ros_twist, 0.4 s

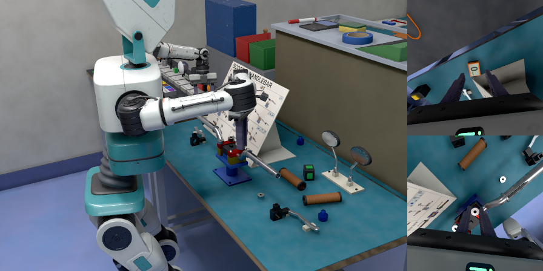R 429 13 146, 0 0 -100, -60 -80 0, 24. L 395 613 73, -2 -26 -97, 100 -5 -1, 62. Base. Camera 41 -1574 930, 14 90 -41, 98 -17 -5

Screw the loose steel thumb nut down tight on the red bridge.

right_twist: {linear: {x: 0.001, y: 0.001, z: 0.000}, angular: {x: 0.01, y: -0.01, z: -2.22}}
right_gripper: {position: 0.000}
left_twist: {linear: {x: 0.000, y: 0.000, z: 0.000}, angular: {x: 0.00, y: 0.00, z: 0.00}}
left_gripper: {position: 0.062}
cmd_vel: {linear: {x: 0.000, y: 0.000}, angular: {z: 0.000}}
